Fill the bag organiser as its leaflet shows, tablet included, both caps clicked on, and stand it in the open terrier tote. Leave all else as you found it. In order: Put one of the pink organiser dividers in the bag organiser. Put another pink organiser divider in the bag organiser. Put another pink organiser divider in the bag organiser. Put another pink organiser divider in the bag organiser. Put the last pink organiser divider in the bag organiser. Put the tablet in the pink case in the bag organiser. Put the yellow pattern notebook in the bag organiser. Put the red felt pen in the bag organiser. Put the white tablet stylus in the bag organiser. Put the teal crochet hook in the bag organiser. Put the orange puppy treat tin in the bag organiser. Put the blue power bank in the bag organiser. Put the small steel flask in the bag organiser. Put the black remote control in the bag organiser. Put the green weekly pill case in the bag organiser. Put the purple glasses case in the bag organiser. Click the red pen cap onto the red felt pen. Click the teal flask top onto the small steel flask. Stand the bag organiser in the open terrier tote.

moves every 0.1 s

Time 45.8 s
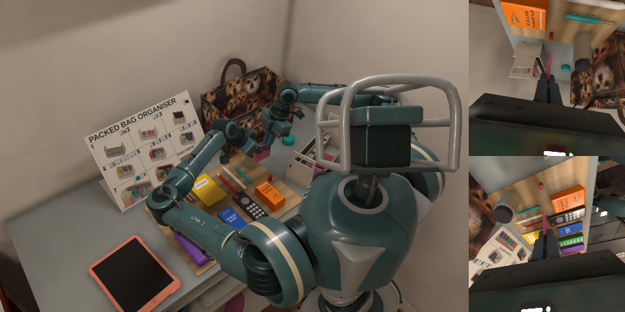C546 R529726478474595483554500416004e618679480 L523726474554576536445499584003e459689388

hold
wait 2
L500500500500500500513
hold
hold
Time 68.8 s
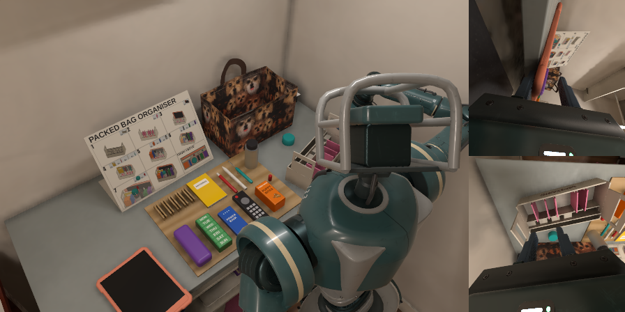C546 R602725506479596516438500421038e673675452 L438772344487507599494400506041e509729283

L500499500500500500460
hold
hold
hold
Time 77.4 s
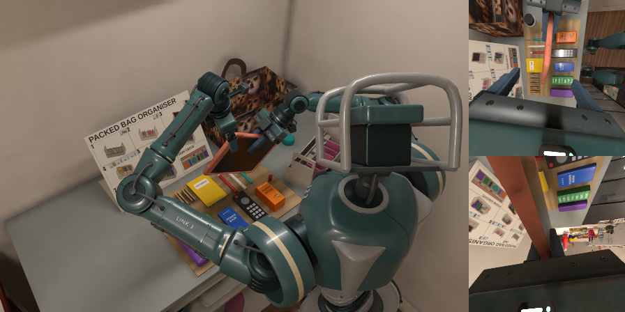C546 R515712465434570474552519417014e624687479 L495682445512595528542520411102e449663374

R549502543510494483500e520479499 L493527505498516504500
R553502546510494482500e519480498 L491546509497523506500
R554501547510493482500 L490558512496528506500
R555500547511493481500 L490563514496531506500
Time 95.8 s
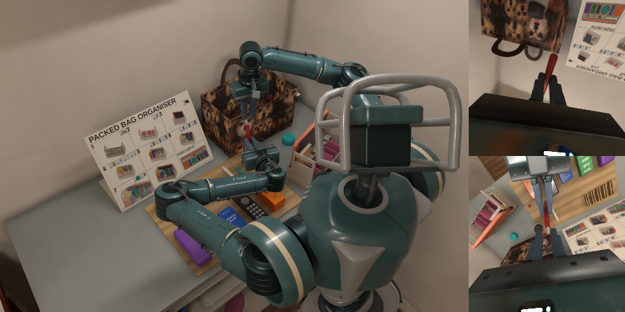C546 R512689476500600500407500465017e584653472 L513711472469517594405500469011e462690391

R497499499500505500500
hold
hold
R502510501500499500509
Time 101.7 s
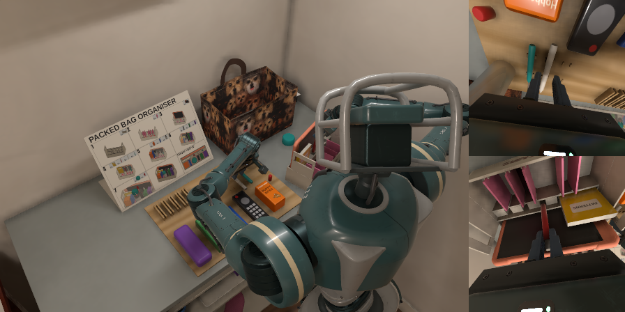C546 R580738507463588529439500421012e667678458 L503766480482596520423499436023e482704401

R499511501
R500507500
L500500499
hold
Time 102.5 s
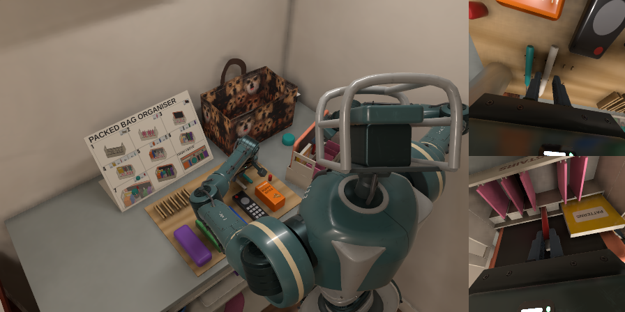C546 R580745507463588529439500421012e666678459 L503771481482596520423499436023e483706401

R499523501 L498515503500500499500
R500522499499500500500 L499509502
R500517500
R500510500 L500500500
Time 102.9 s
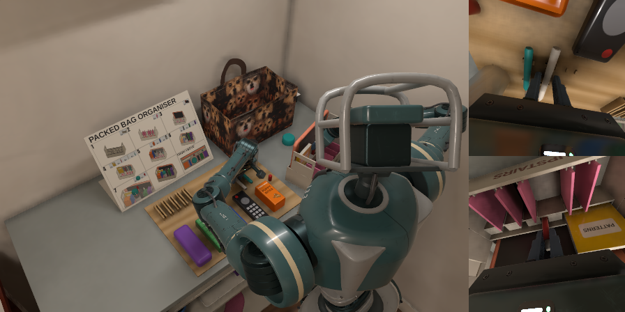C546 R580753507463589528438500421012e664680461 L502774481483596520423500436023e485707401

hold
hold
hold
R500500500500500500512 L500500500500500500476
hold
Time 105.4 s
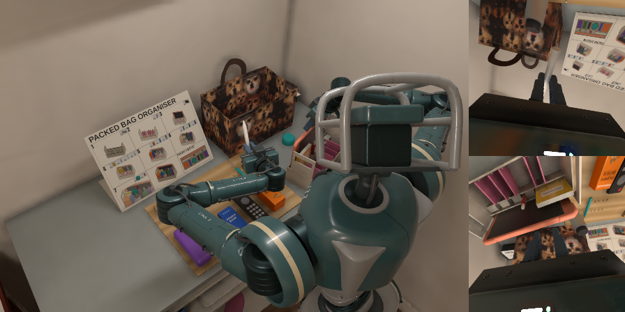C546 R566719498473593524429497430024e654673469 L513716471468523592406502467011e462693390

R447466479492513494500
R447467478491513494500e430478523 L500499500501500501500
R446468478491512494500e429475515
R446467478492512494500
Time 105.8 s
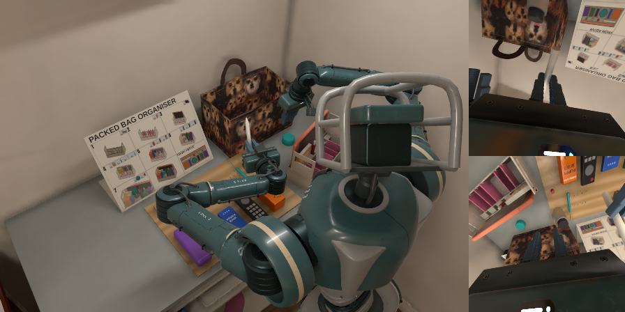C546 R544705489485598515417496445024e625664479 L513713471469517593405500469011e462692391

R446467478492512494500
R446470478492513494500
R446474478492513494500
R454481481493510495500
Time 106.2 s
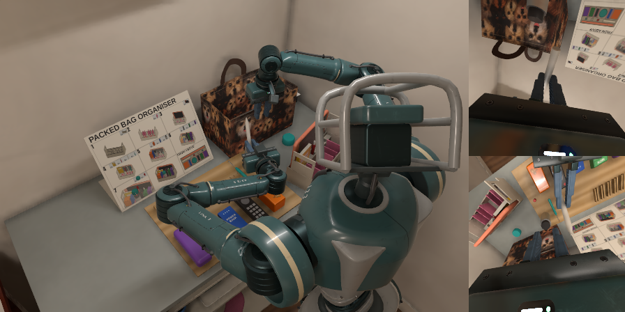C546 R522692480497600505408499461024e595656476 L513713471469518593405500468011e462692391

R465489485495507497500e458489484
R481495492497504499500
R493498498499502500500
hold
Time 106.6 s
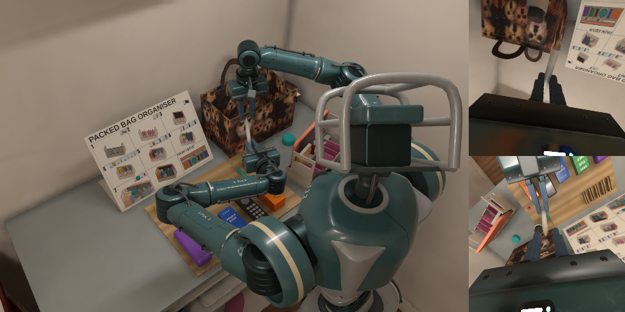C546 R512688476500600500405500468024e584653472 L513713471469518593405500469011e462692391

hold
R502510500500500500503
R503520500
R504526501
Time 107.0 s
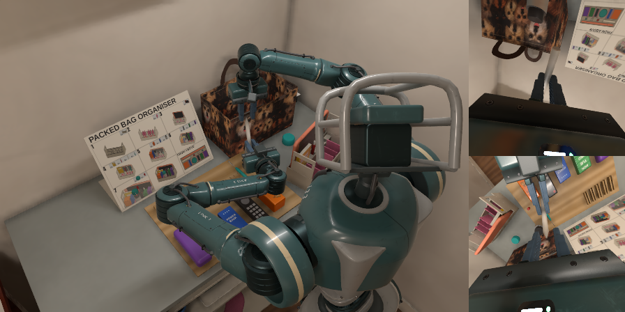C546 R512692476500600500405500468027e585655473 L513713471469518593405500469011e462692390

R503526501
R502525500
R501520500
R500511500
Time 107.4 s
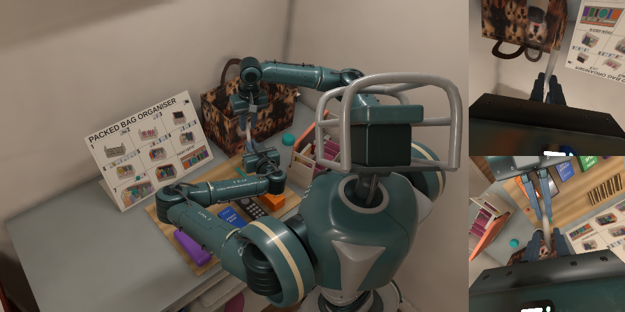C546 R513702476500600500405500468027e587660475 L513714471469518593405500469011e462692391

R500504500
hold
R500500500
R500500500500500500473
hold
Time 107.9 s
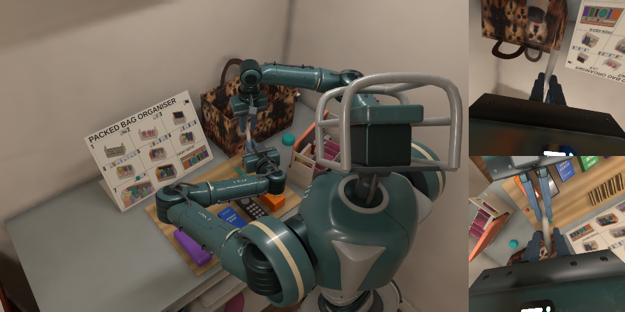C546 R513703476500600500405500468022e587661475 L513714471469518593405500469011e462692391

hold
hold
hold
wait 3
L500500500500500500512
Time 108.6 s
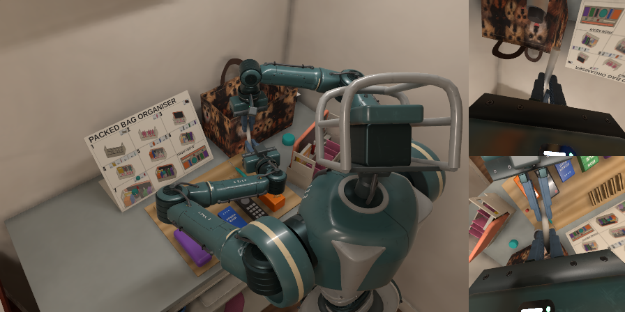C546 R513703476500600500405500468012e587661475 L513713471469518593405500469011e462692391

hold
hold
hold
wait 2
L501499495
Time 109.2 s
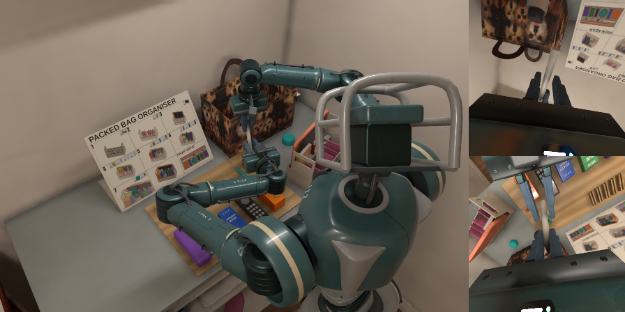C546 R513703476500600500405500468012e587661475 L513713471469518593405500469023e462692391

L505498485
R507499504502498501500 L507503481497499498500
R520498511503495502500 L506511486493497496500
R536496521505492504500e543498511 L504525499488494493500e510509507
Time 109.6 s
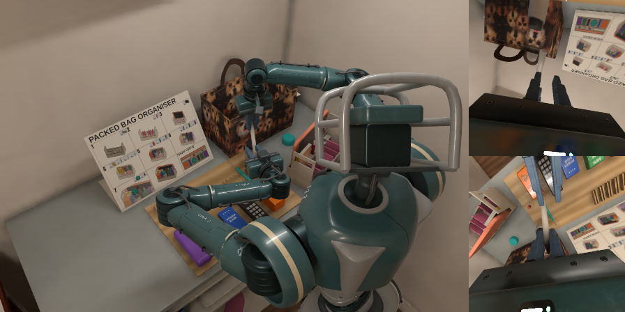C546 R519703479498600503407499464012e591661476 L516716465468525591406502466023e463694390

R550495529507489505500e559499511 L502541511481491490500e516513511
R559494533508487506500e569502507 L500552518476489487500e520517512
R561493534508487506500e572505501 L500558521473488486500e524519513
R561493535508487505500 L500560521472487485500e528518514
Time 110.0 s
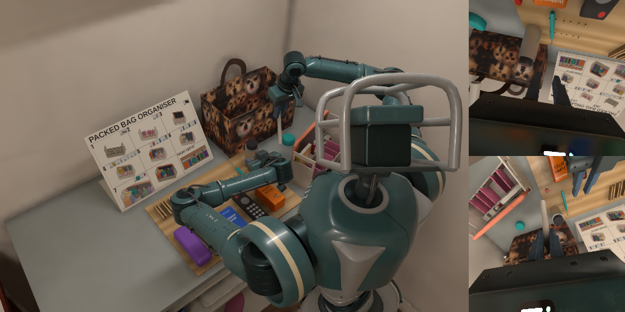C546 R543700493487598514415496447012e619662479 L516738473462560570414504450023e471701395

R561494534509486505500 L500560521472487485500e531516515
R555496531508488505500 L501552518475489486500e530512514
R544497524506491504500 L502539513481492489500
R533498519505493503500 L501524507488495493500
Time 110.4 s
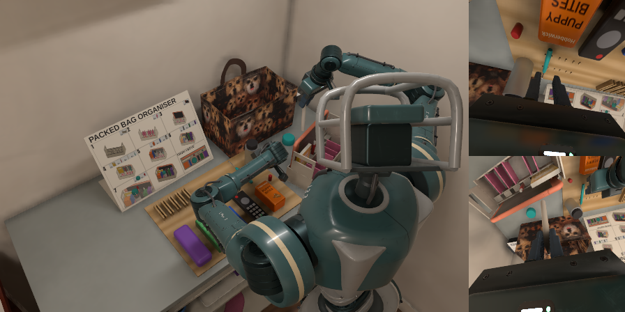C546 R564699504478595521425497434012e643666473 L516758479466585541423500437023e483706401

R527499515504493502500 L500510503
R529499516504493502500 L500502501499500499500
R536499520505493503500
R536501520505493504500
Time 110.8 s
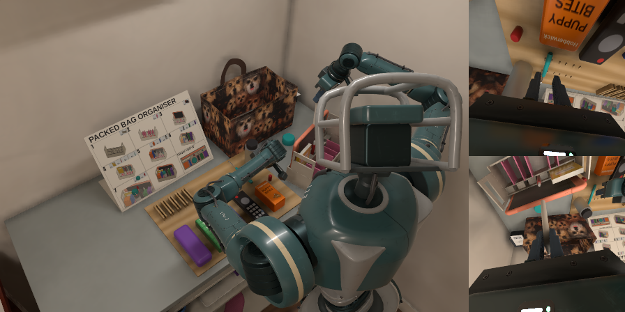C546 R578699511472593525432499427012e655669467 L516759480467586538423499436023e485707402

R528502516504494503500
R520510511503495502500
R516523509503496501500
R513540507502497501500
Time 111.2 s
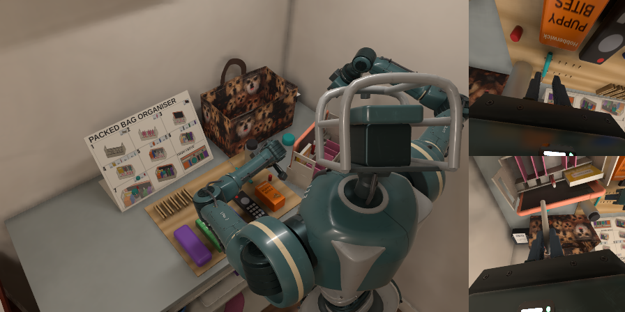C546 R586705516467591527438501422012e663672461 L516759480467586539423499436023e485707402

R507556504
R503558501
R500547499
R500529499
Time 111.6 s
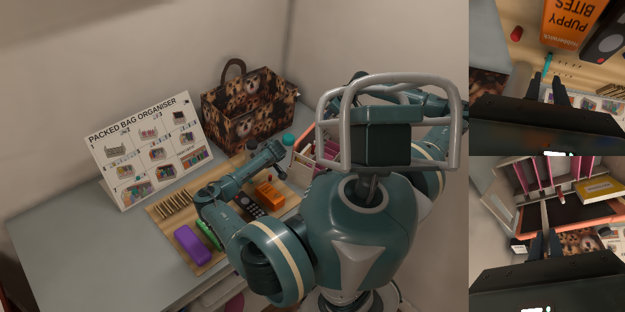C546 R587726517467590527438500422012e666675459 L516759480467586539423499436023e485707402

R500513499
hold
hold
R502502499500500501500 L497508503
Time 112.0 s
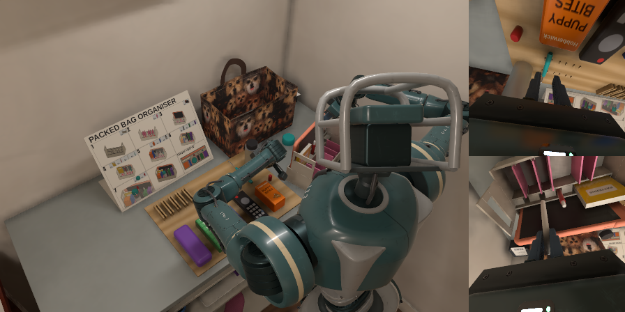C546 R587728517467590527438501422012e666676459 L516759480467586539423499436023e485707402

R504505498501500502500 L495515507
R503510497501500502500 L494519508
R501511499 L495516507
R499512501 L497511504
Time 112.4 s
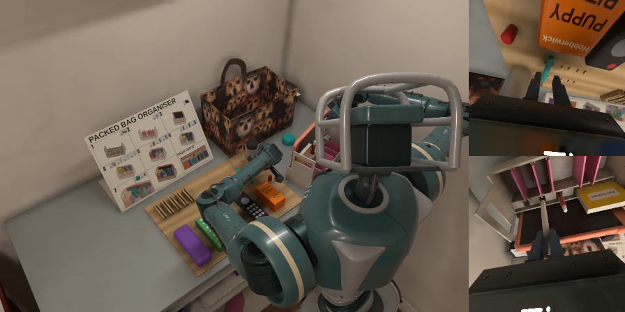C546 R588732516465589528438500422012e668676457 L513767483467586538423499436023e487709402

R498511501 L499504502
R499510501
R500508500
R500505500
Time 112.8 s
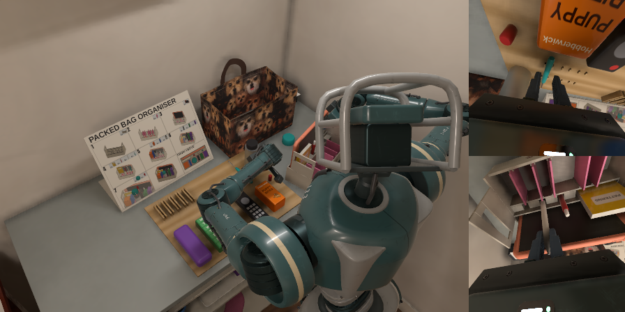C546 R588736516465589528438500422012e667677458 L513767483467586539423499436023e488710402

hold
hold
hold
R500508500 L497506503
R499516500 L495512506
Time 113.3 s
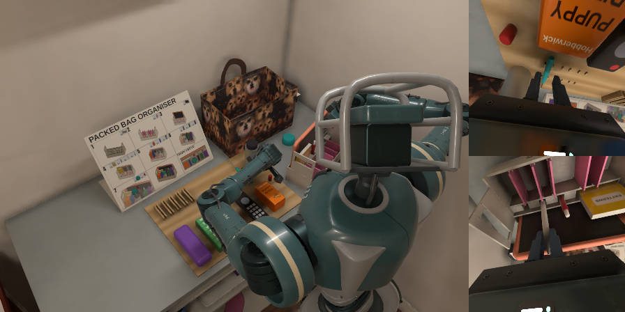C546 R588737516465589528438500422012e667677458 L513768483467586539423499436023e488710402

R499522500 L495516506
R500523500 L496514506
R500522500500500501500 L497509503
R500518500e498500503 L499503501
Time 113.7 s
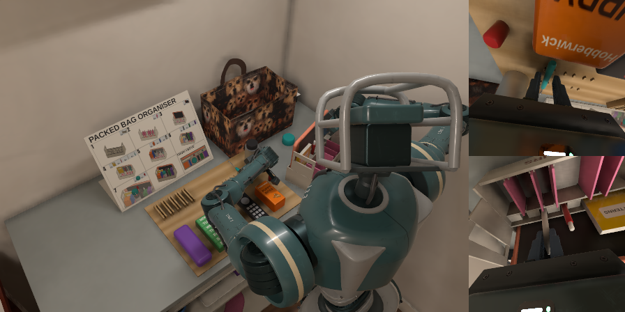C546 R588747516465589528438500422012e666679459 L511773486467586539423499436023e491711402

R500510500
R500503500
hold
hold
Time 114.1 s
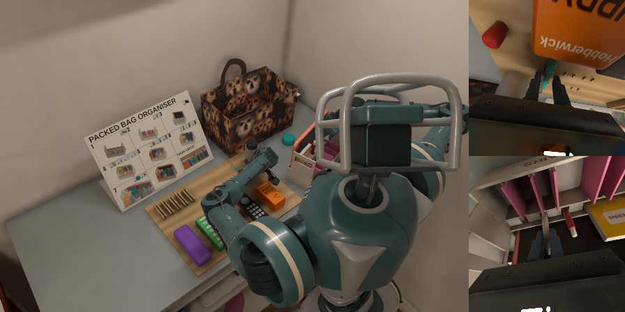C546 R588749516464589528438500422012e665679460 L511773486467586539423499436023e491711402

R500501500500500500512 L500500500500500500476
hold
hold
hold
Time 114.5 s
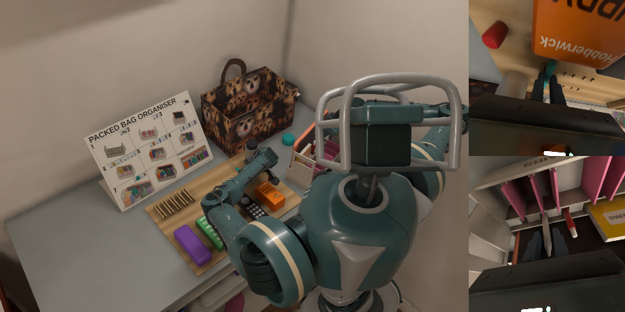C546 R588749516464589528438500422024e665679460 L511773486467586539423499436011e491711402

R500499500
hold
hold
R500500500
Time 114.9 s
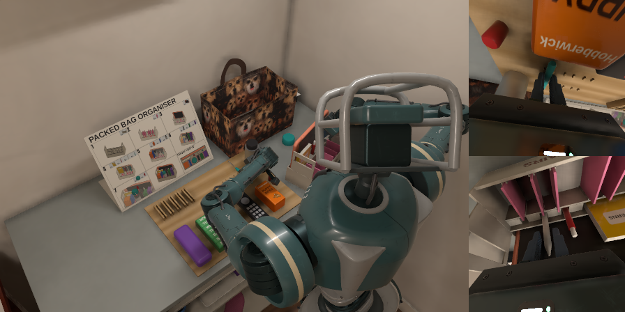C546 R588749516464589528438500422024e665679460 L511773486467586539423499436011e491711402

R503493498 L500492500501500500500
R508481494 L500478499503501501500e488490500
R509473493 L499464496509503505500
R507473494 L500457491517506510500
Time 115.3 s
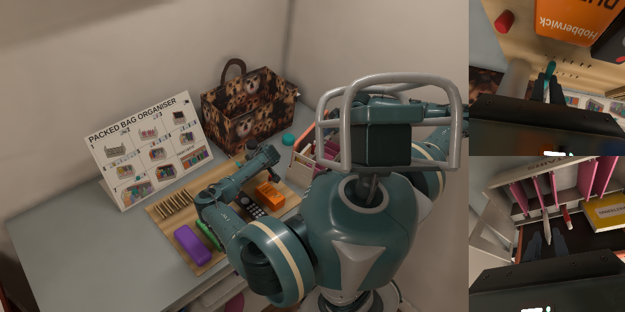C546 R590741514464589528438500422024e669677456 L511763485465581547421501439011e486708401

R502475496499501499500 L501455487524508514500
R495474496499502499500 L501453485528509516500e471493485
R490475495498502499500 L502452483530509516500e475491487
R487478494498502499500 L503451482530509516500
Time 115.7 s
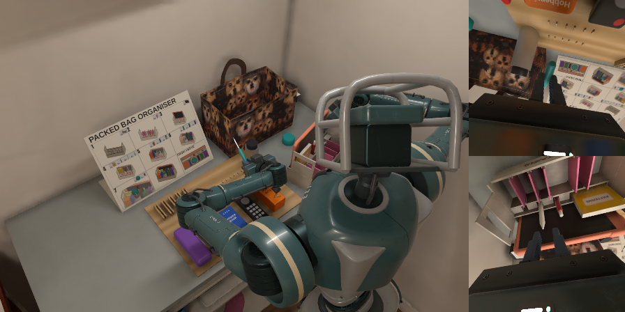C546 R588731512466590527436499423024e669676456 L512743478459547578413505451011e474705395

R479477491497504498500 L504451482530510516500
R466473484495507496500 L504450481530510517500e485491491
R454469478494509495500 L504454482528509515500e488489494
R447470475493511495500 L504462484523507513500e491491496
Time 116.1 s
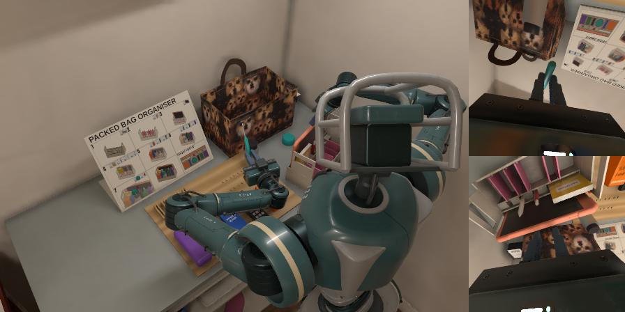C546 R573719505473593524428498430024e660674464 L514724470465503594406502465011e467702391

R444471474492512495500e443484534 L503474489516505509500e495494498
R444472474492512494500 L501488495508502504500
R444471473492512494500 L500497499
R444471472492512494500
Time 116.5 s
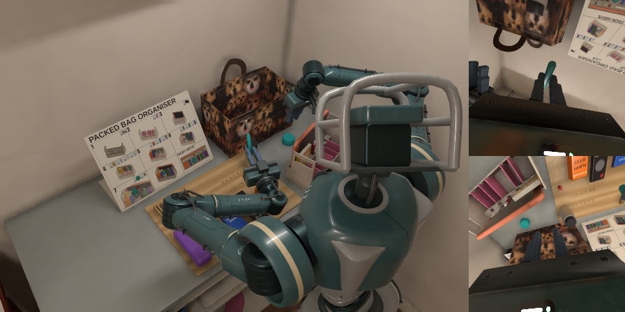C546 R549707494485598516417497444024e634667477 L514719468468491594405500468011e465700390

R444471473492511495500e430477509
R443471472492511495500
R444472472492512495500
R444473472492512495500
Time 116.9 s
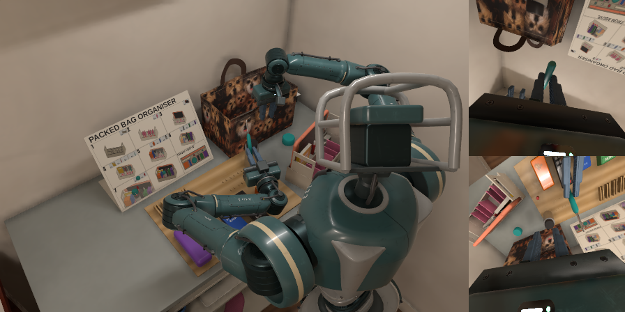C546 R526695483495600506409498460024e605658479 L514719468468491594405500468011e465700390

R451477476494510495500
R462483481495507496500
R477491488497504498500
R490496495499502500500
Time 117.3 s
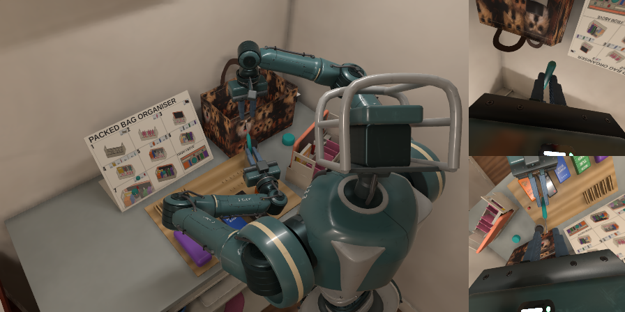C546 R512689476501600500405501468024e584654472 L514719468468492594405500468011e465700390

hold
hold
hold
R501510502500500500503e503502502
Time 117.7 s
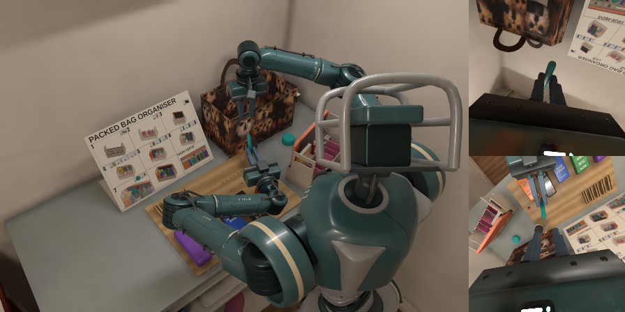C546 R512689476500600500405500469024e583654472 L514719468468492594405500468011e465700390

R503521503e506508505
R504528503499500499500e506513506
R503529502e506513505
R502527501
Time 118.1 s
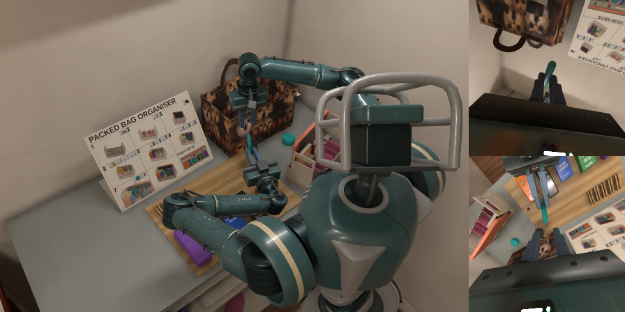C546 R513700477501600499405501469027e585658474 L514719468468492594405500468011e465700390

R501522500
R500512500
hold
hold
hold
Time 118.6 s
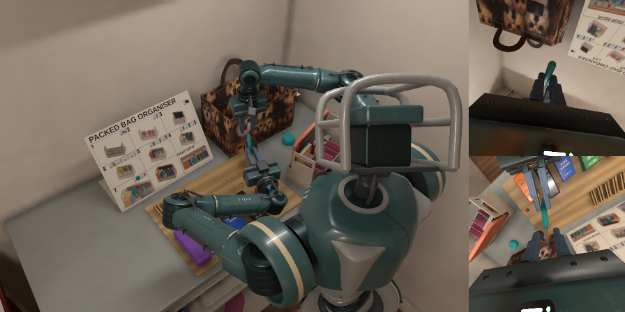C546 R513705477501600499405501469027e586661475 L514719468468492594405500468011e465700390

R500500500500500500473
hold
hold
hold
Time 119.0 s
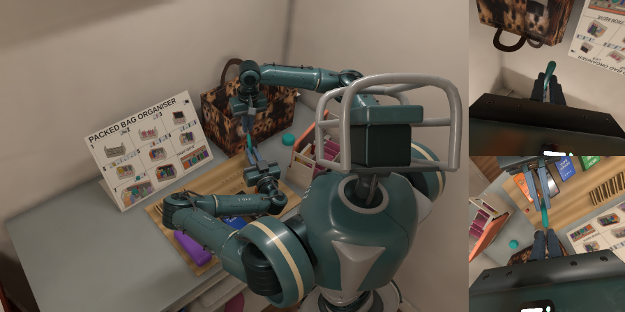C546 R513705477501600499405501469005e586661475 L515719468469492595405500468011e465700390

hold
hold
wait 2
R500500500500499500500 L499500500500500500540
L499500500500500500540
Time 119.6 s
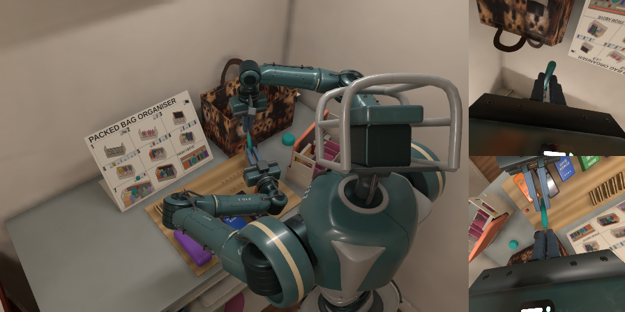C546 R513705477500600499405500469004e586661475 L514719468469492595405500468013e465700390

L500500500500500500540
R500499500 L501500500500500500540
L501500500500500500538
hold
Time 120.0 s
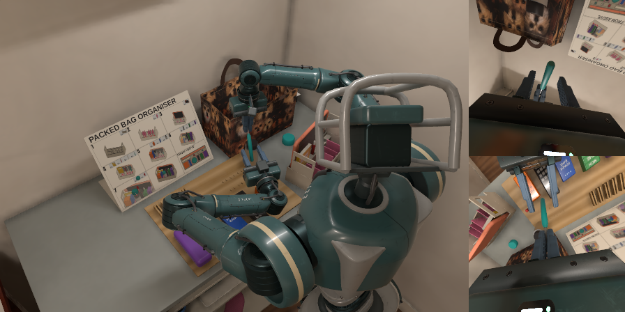C546 R513705477501600499405500468004e586661475 L514719468468492595405500468049e465700390

hold
hold
hold
hold
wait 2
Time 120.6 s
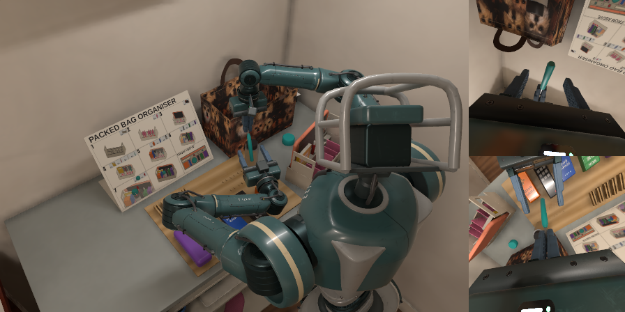C546 R513705477501600499405500468004e586661475 L514719468468492595405500468069e465700390

L502501494
L506503482499500499500
R507499504501499501500 L509507477494499497500
R519497511502497502500 L510511482488498494500e504506500
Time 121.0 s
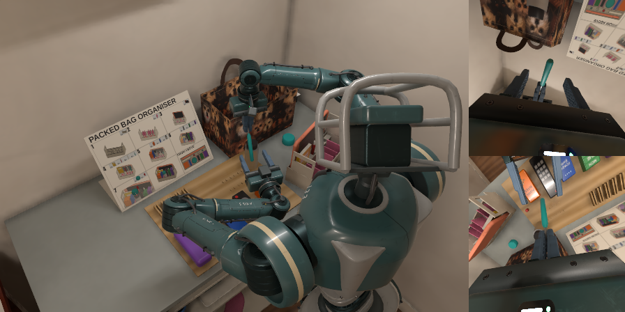C546 R514704477500600500405500468004e587661475 L516720462468495595405501468069e465702389

R535494522504493503500 L510517492481496490500e507505504
R548491531506490504500 L511523498474495486500e510508505
R556489535507489505500 L511527500469494483500e512509506
R559489536508489505500 L513527499468494482500e514509507
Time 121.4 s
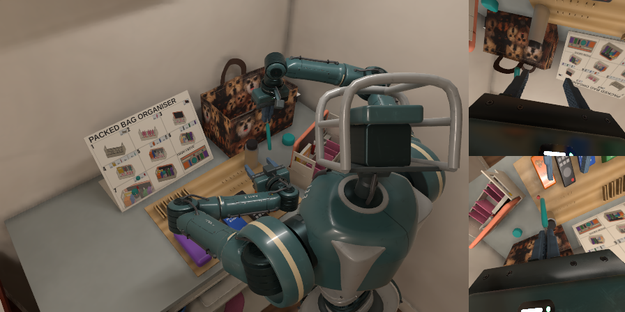C546 R532701489493600507410497456004e609661479 L521729460464534587408506460069e469705391

R559489537508488505500 L513527499468494482500e515509508
R559490537508488505500 L514527497467494482500e517510508
R559491537507488505500 L514526496467494482500e518509509
R559491537508488505500 L515524496468494482500e519508509
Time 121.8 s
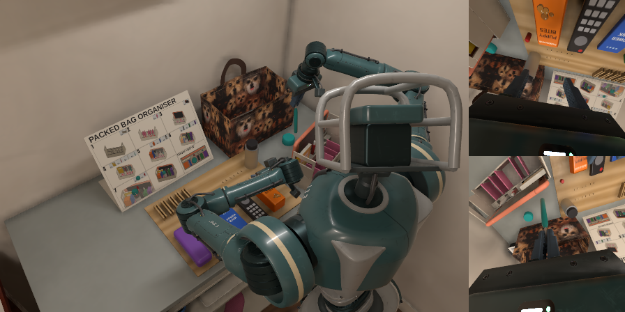C546 R557697504483597517420496441004e636663476 L526740459472577558415507448069e475709394

R559492536508488505500 L515523495468494482500e521508510
R558492536508488505500 L515522495467494482500e523506511
R552495532507490504500 L515519495470495484500
R541497525505492503500 L512515496476496487500
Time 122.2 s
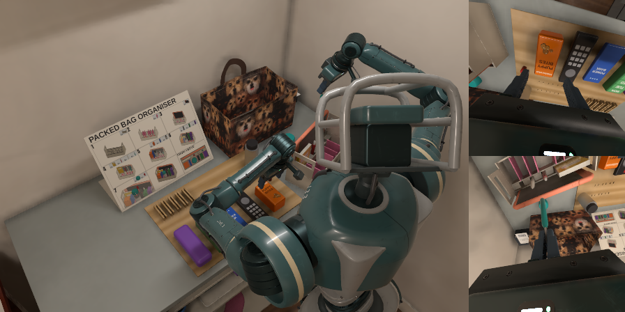C546 R581694518473593524431498428004e655668467 L532749457491599514421502439069e485712399

R530500519504494502500 L508509497485497491500e510497507
R523504515504495502500 L503504498493498496500
R519516511503496502500
R516531509502497501500 L500500500
